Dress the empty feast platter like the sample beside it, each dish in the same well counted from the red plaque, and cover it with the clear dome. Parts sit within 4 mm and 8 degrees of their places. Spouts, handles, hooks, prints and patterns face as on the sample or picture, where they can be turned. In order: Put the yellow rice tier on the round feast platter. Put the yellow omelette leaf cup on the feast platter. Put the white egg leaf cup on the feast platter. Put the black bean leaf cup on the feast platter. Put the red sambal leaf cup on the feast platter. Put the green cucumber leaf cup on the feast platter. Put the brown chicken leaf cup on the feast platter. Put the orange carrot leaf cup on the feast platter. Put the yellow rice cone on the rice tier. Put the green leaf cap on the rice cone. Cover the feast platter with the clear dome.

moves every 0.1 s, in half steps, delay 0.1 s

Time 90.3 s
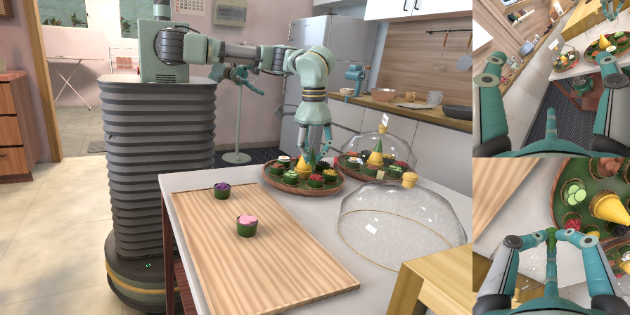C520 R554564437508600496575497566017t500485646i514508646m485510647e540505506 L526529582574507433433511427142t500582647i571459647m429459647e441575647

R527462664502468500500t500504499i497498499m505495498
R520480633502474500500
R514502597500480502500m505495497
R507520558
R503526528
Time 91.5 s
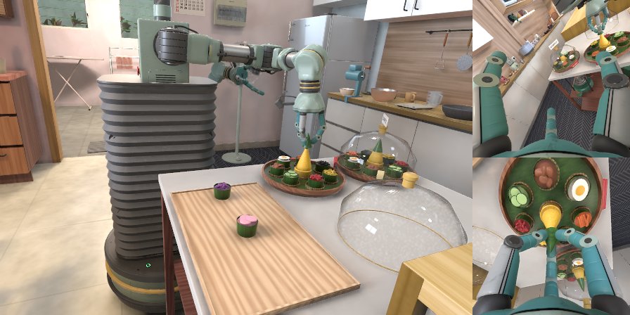C520 R559563466508600498560497580017t500485647i514508646m485509647e532504534 L526529582574507433433511427142t500582647i571459647m429459647e441575647

R499498496
hold
hold
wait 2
R498510500500498498500
R498522498
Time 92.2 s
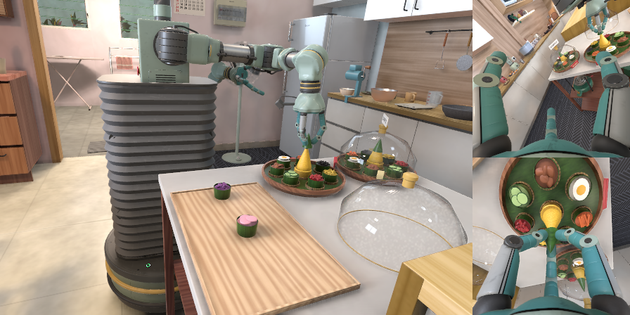C520 R559564466508600498560497580017t500485647i514508646m485509647e532504534 L526529582574507433433511427142t500582647i571459647m429459647e441575647

R498538498
R496548499
R498542500
R498530500t500504498i498499499m504496498
R498516500t500501499i499500499m501499499
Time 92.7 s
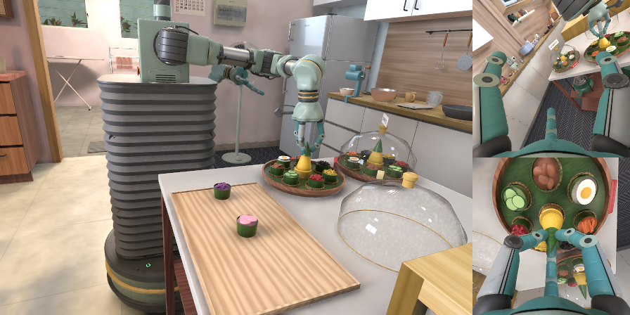C520 R559571466509600498559497581017t500485647i514508646m485509647e531510534 L526529582574507433433511427142t500582647i571459647m429459647e441575647

R498508500t500499500i501500500m499500500
Rt500498500i502501500m498501500
Rt500497500i503502500m498501500
Rt500496500i504502500m497502500
R498496498t500493500i504502501m495503500
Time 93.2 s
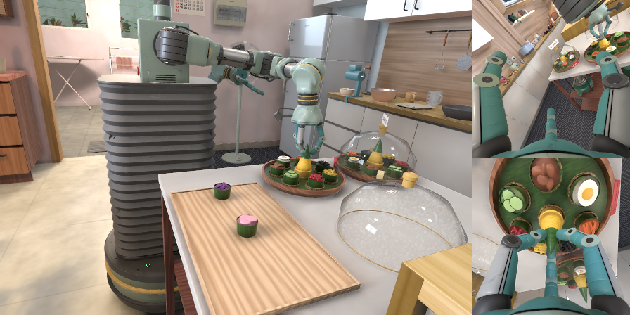C520 R559573466509600498559497581023t500482647i516510646m482511647e531510534 L526529582574507433433511427142t500582647i571459647m429459647e441575647

R498486498t500495500m497501500
R498470498m499500500
R499434496500502500500i501501500m501499500
R500400490502508498500
R509374466503526491500
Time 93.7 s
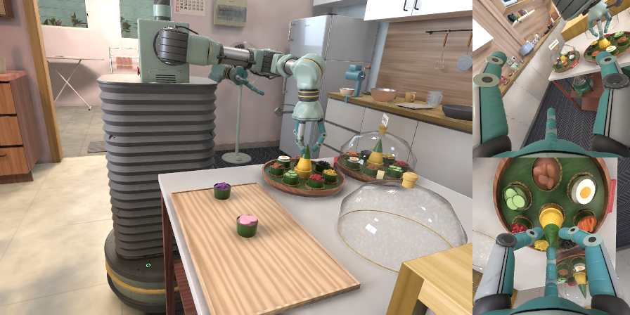C520 R559568466509600498559497581031t500476647i519511647m479512647e532508534 L526529582574507433433511427142t500582647i571459647m429459647e441575647

R516370437506548485500t500497500i504502500m498501500
R526396396510578474500t500493500i507504500m494504500
R533428365517602467500
R539460344524618462500
R544478335530624459500
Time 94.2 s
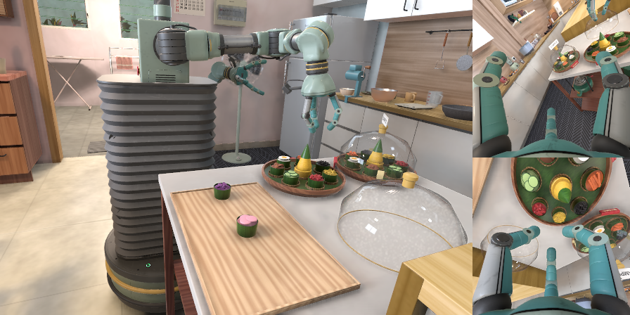C520 R564547447523597497588480542045t500470647i526515647m474515647e537489518 L526529582574507433433511427142t500582647i571459647m429459647e441575647

R545488330538624457500
R543492331543622456500
R543492331549620455500
R543492333553618455500
R544490335560614456500
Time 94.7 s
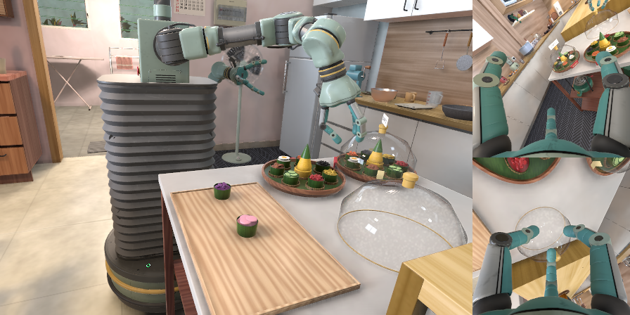C520 R573546418544590496584457467046t500469647i527516647m474516647e538482493 L526529582574507433433511427142t500582647i571459647m429459647e441575647

R543492343562606455500
R541498368555588463500
R538506398544566471500
R532514436527540481500
R525518468514522490500
